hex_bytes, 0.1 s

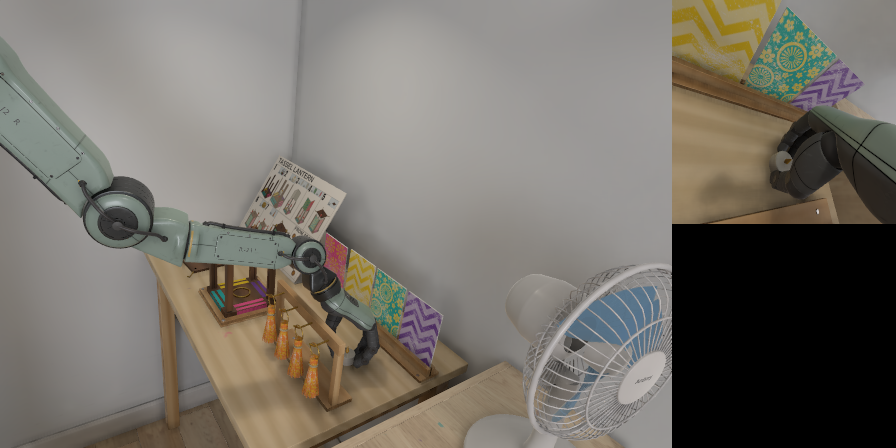R 90 637 785, -5 99 -10, 100 5 7, 30, tips 20 32 148, 28 82 150, 5 82 150, -16 77 145. Base. Camera 660, 4 39 92, 99 -10 0

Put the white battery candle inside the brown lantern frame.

7FE7FF7E8800800800DCD7F580E7FF800800800800800800800800800800800800
